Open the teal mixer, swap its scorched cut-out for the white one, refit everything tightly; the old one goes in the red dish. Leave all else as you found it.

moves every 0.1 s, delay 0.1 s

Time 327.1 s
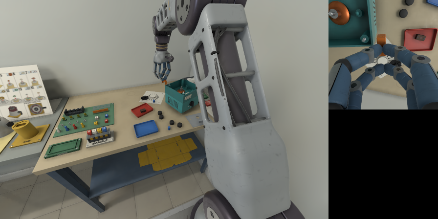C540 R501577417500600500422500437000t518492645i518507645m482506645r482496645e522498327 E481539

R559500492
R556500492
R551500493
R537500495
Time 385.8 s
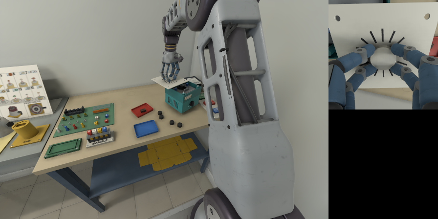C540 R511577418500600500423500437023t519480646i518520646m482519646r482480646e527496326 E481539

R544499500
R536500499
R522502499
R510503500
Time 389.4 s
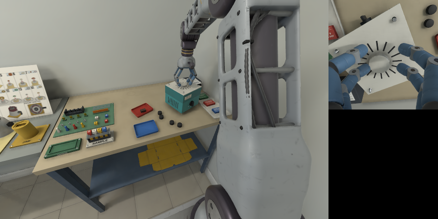C540 R530581408500600500401500488047t518469646i518532647m482531646r482469646e536489317 E481539

R493500438500556500500
R494500439499557500500
R495500440499557501500
R495507449499557501500
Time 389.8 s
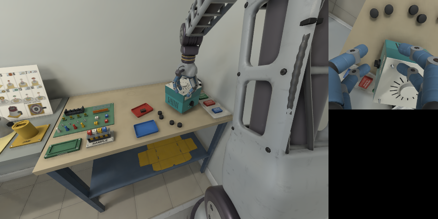C540 R527581382501600501425500566046t518469646i518531647m482531646r482469646e536478296 E481539

R496517462499557500500
R498533478499556500500
R499548491500556500500
R499557498500557500500
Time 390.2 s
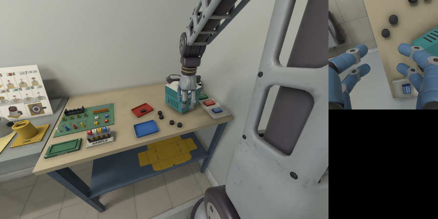C540 R525588365500600500499500600046t518469646i518531647m482531646r482469646e536475285 E481539

R500557500500557500500
R500546500500549500500
R500530500500536500500
R500515500501521500500
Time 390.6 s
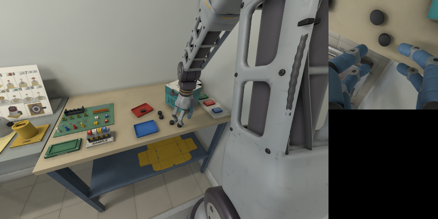C540 R525612365500600500571500570046t518469646i518531647m482531646r482469646e534480300 E481539

R500506500501509500500
hold
hold
R501506499t500501501i500498500m500499501r500501501
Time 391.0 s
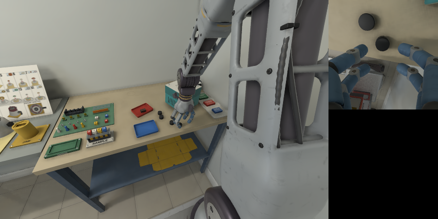C540 R525616365500600500584499555046t518469646i518531647m482531646r482469646e534481303 E481539

R501512499t500504501i500494500m500496501r500504501
R500515499m500495500
R500514499t500501500i500498500m500498500r500502500
R500511499t500506498i500492498m500491498r500509498
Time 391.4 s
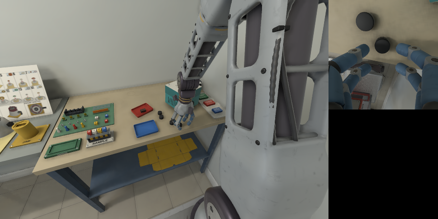C540 R525620364500600500583499555039t518472647i518527647m482528647r482471647e533482305 E481539

R500507500t500502500i500499500m500498500r500502500
Rt500506499i500492498m500493498r500508498
Rt500499501i500503501m500502501r500498501
R500500500t500499500
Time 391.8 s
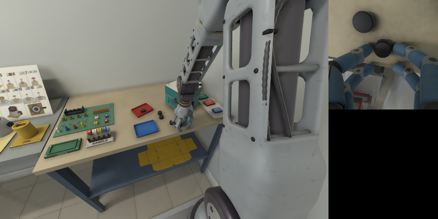C540 R525623364500600500583499555031t518476646i518523646m482523646r482476646e533484308 E481539

Ri500504501r500497501
hold
Rm500501500
Rt500503500i500496500m500496500r500504500
Rt500507500i500493500m500494500r500506500
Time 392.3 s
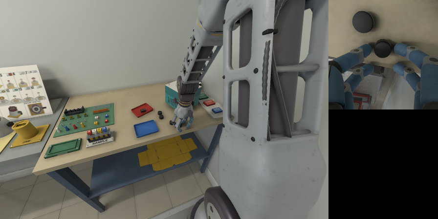C540 R525623364500600500583499555034t518475646i518525647m482525647r482475647e533484308 E481539

Rt500510500i500495500
Rt500505500i500495500m500494500r500506500
Rt500498500i500499500m500494500r500506500
Rt500506498i500488496m500491497r500509497
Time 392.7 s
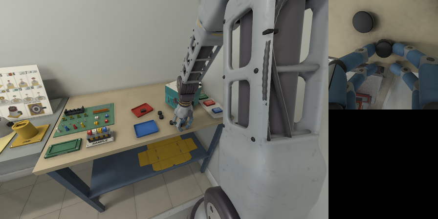C540 R525623364500600500583499555025t518481647i518522647m482518647r482482647e533484308 E481539

Rt500514495i500480492m500484493r500516493
Rt500519492i500474489m500479489r500521489
Rm500485492r500515492
Rt500519492i500473489m500488494r500512494
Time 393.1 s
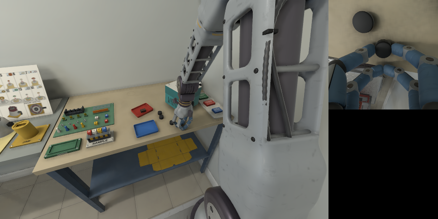C540 R525623364500600500583499555021t518482646i518519646m482506642r482494642e533484308 E481539

hold
R500494500
R500484500
R500468500
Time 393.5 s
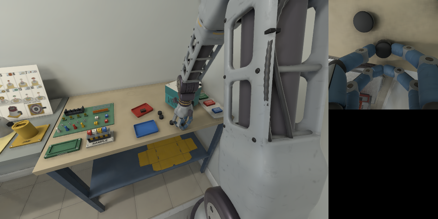C540 R525622364500600500583499555021t518482646i518519647m482506642r482495642e533483307 E481539

R500452500499499501500
R500441501499488500500
R500438504500470500500
R499439508500456500500
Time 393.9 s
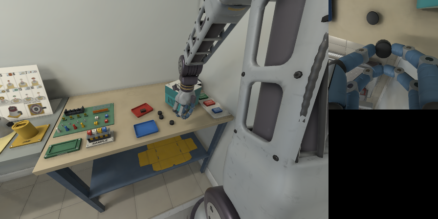C540 R525600364500600500575500566021t518482646i518519647m482506642r482495642e535477294 E481539

R498441512500448500500
R497453518500443500500
R497471523500442500500
R497487527499442500500
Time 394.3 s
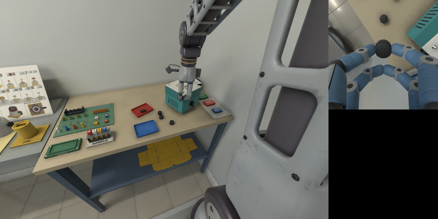C540 R525577371500600501507499600021t518482646i518519647m482506642r482495642e536474284 E481539

R496495528500442500500
R496500529500442500500
R496501528500442500500
R496501527500442500500
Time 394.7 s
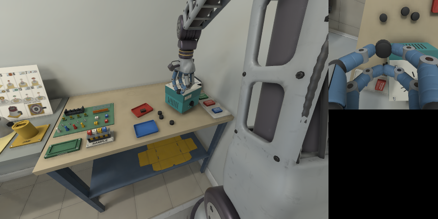C540 R523575383500600500429500570021t518482646i518519647m482506642r482495642e535477293 E481539

R497500525501442500500
R497500523501442500500
R498500518500442500500
R498501513500442500500
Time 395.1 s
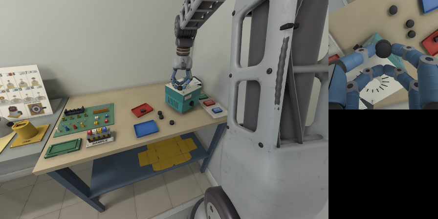C540 R522575393500600500400500492021t518482646i518519647m482506642r482495642e534481303 E481539

R499500509501442501500
R499500506500443500500
R500499503500443500500
R499500500500450500500
